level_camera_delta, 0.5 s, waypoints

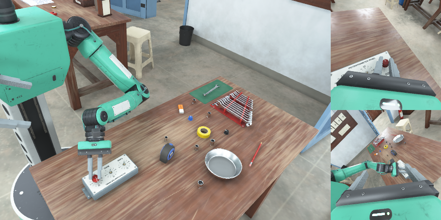R -335 398 478, 77 49 42, 26 35 -90, 110. L -198 721 491, 10 64 -77, -99 0 -13, 18. Camera 789, 4 63 77, 100 -7 0

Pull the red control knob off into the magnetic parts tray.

R500500500500500500500 L500460500499500500482
